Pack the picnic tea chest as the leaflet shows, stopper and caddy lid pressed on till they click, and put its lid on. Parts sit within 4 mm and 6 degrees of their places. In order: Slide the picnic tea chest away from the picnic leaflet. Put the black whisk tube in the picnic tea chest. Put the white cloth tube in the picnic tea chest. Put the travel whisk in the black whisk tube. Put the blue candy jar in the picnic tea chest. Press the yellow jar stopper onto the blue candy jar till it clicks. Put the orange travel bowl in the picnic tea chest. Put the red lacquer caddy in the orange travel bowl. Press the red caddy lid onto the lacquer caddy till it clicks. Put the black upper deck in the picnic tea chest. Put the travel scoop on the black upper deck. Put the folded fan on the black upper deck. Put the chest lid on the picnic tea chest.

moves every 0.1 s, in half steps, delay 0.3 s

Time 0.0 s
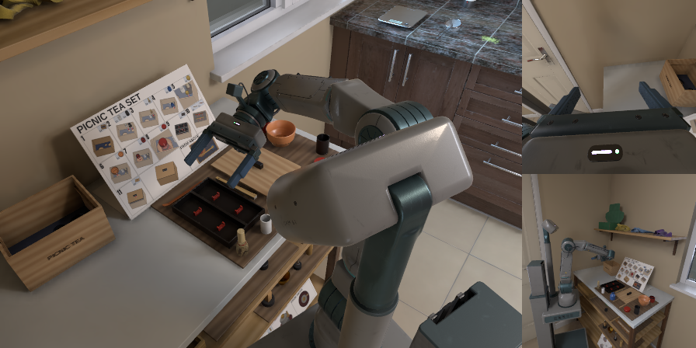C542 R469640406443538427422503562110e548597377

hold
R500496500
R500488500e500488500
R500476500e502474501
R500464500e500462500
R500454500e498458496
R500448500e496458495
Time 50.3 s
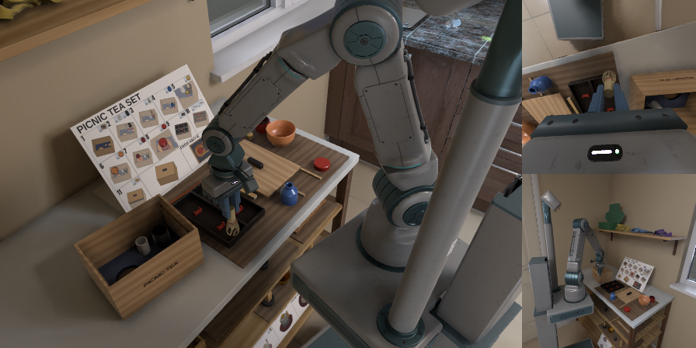C542 R475682417500600500427500432017e536560397

R409448514e453524493
R406454514
R404462515
R402474516502498501500
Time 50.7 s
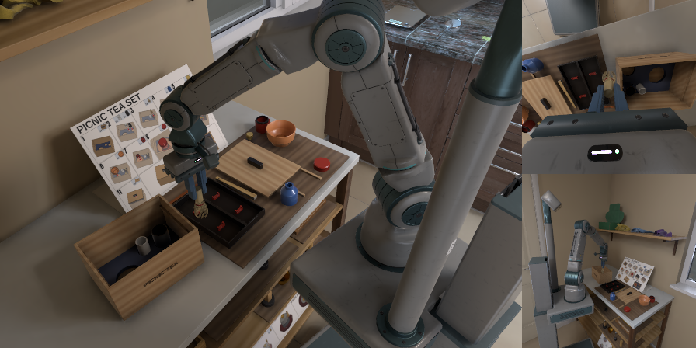C542 R456669420500600500427500432017e530563397

R407494517
R434538510
R467580506
R489598502
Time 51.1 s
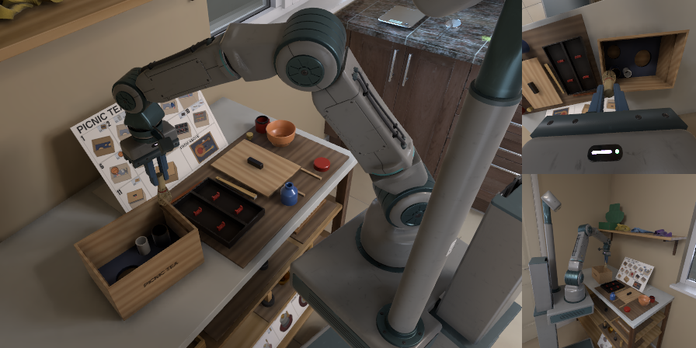C542 R435662423501600500427500432017e516571397

R499596502
R502578501
R500554500
R502528501
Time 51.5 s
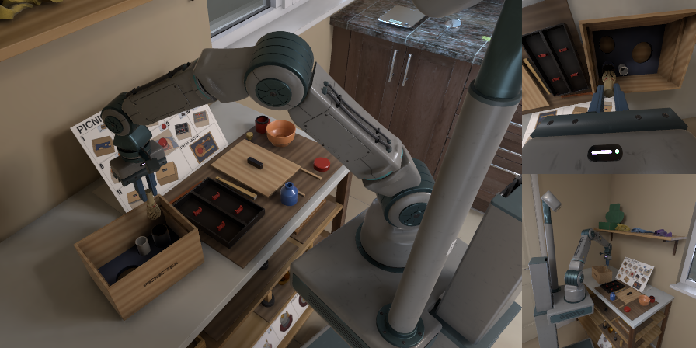C542 R428679424500600500427500432017e505580398

R502508501
hold
hold
R499508502501500498500
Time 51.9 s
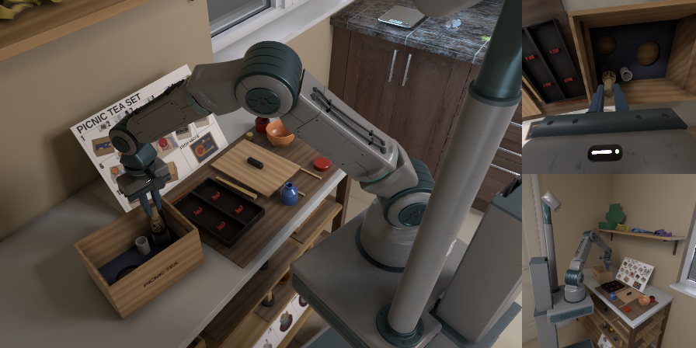C542 R428689424500600500427500432017e501584399

R499518502
R499530502
R499538502
R500542503
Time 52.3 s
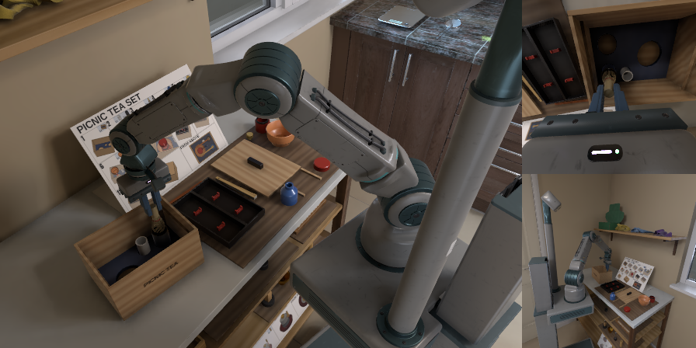C542 R428690424501600500427501432017e500584399

R500540500
R500532500e487514493
R500524500
R500518500
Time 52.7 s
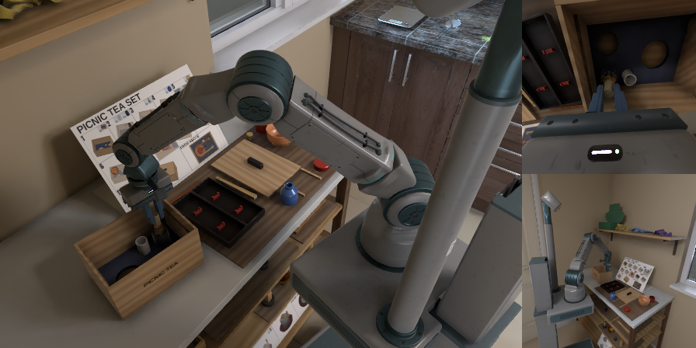C542 R428698424501600500427501432017e497588400

R502516501
R502510501
hold
hold
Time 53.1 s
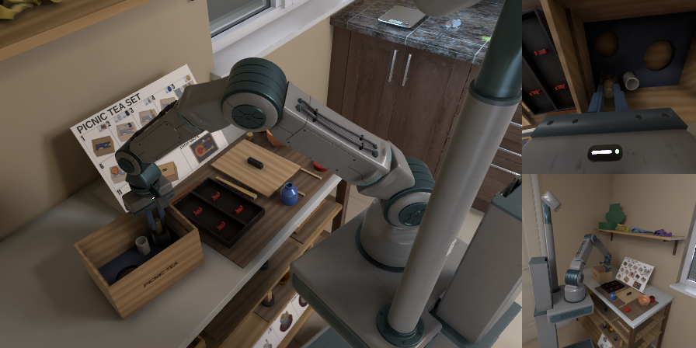C542 R428704424501600500427500432017e495590399

R500500500500500500511
hold
hold
hold
hold
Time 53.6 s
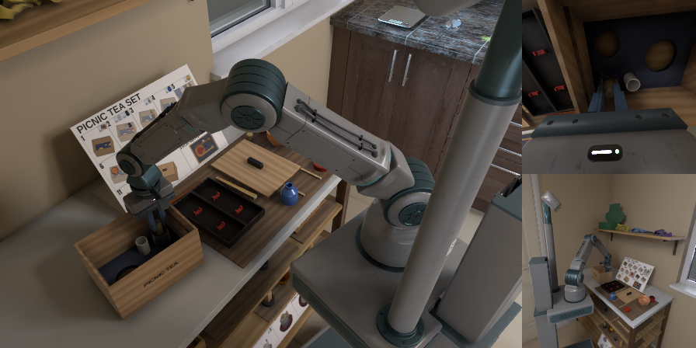C542 R428705424501600500427500432027e494591399

hold
R500472500
R503442500
R507420500
R515414503
R543434519
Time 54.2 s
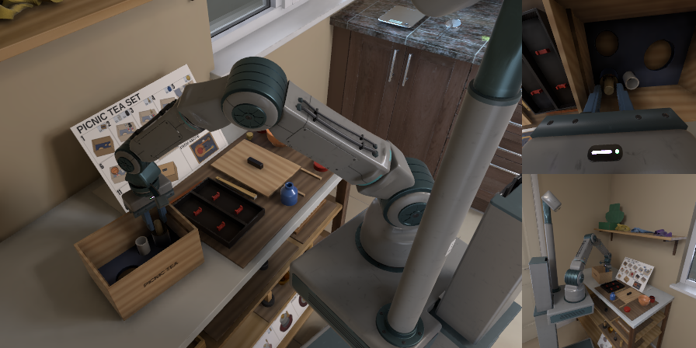C542 R428701424501600500427500432028e495590399

R576464532500502500503
R593486542
R595498543500500500503
R596506541
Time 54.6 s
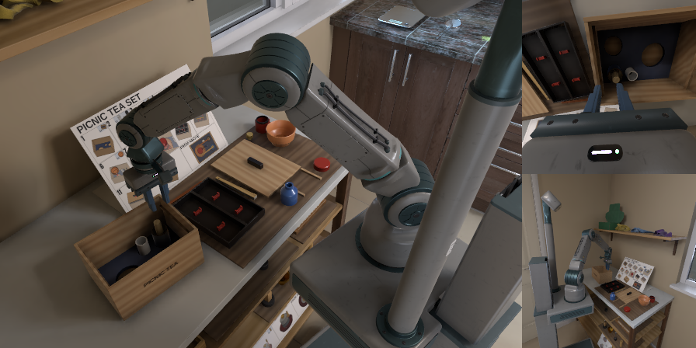C542 R434685427501600500427501432029e504580399

R596510541
R596512541
R596514541500500500505
R594514540
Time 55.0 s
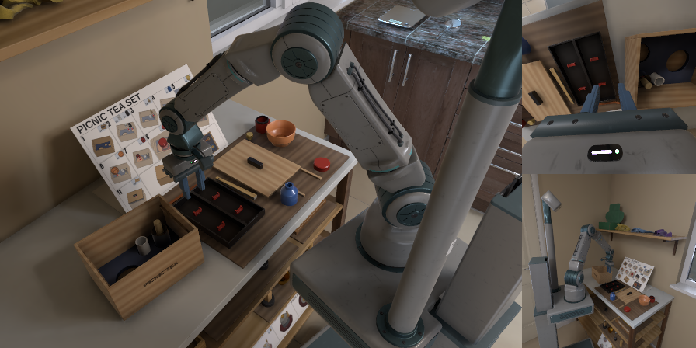C542 R455685436500600500427500432034e516571403

R594516540
R594518540
R594518540501500498503
R594520540e523492519
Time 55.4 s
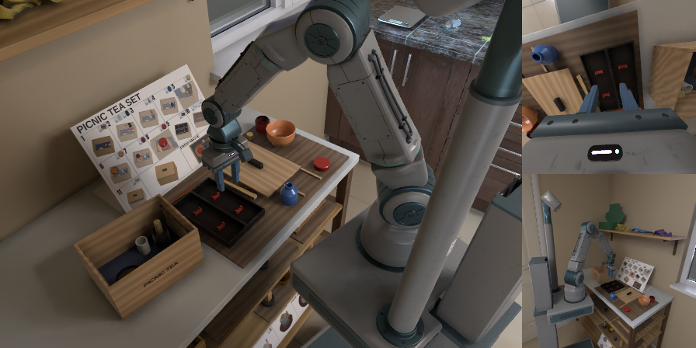C542 R476687445499600500427500432039e526565408

R593522542e519496521
R590524540
R584524538
R565522529
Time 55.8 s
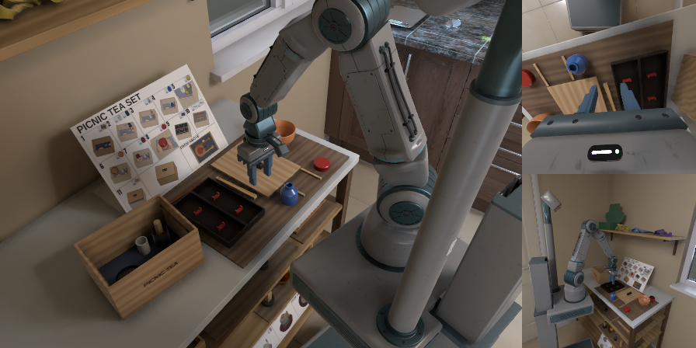C542 R496692454500600500427500432042e533563413

R546520521
R525512510
hold
hold
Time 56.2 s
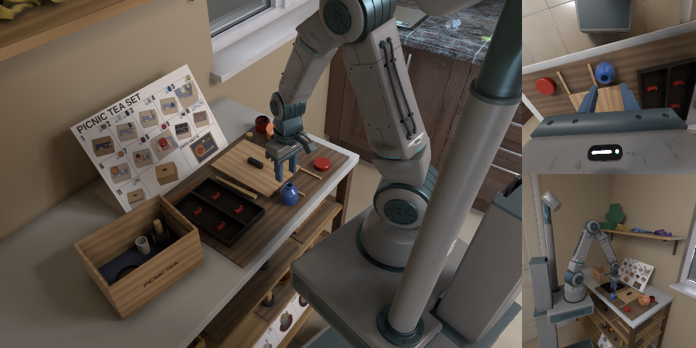C542 R512697462500600500427500432042e537563419

hold
R500522497500502500500
R499544494
R498546496
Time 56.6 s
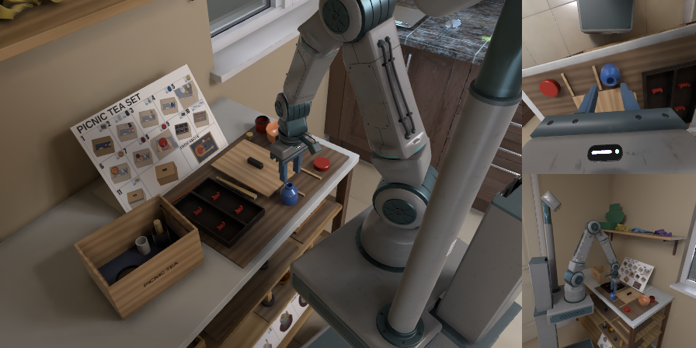C542 R514698462500600500427500432042e537563421

R497536500501500498500
R500520500
hold
hold
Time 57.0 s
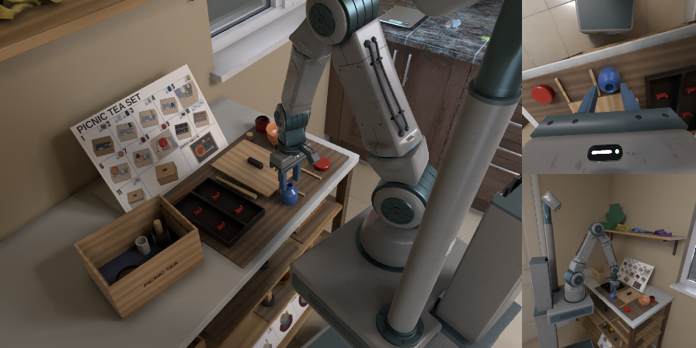C542 R514706461500600500426500432042e532566425

R500498500500500500460
R500500500500500500460
R500500500500500500460
hold
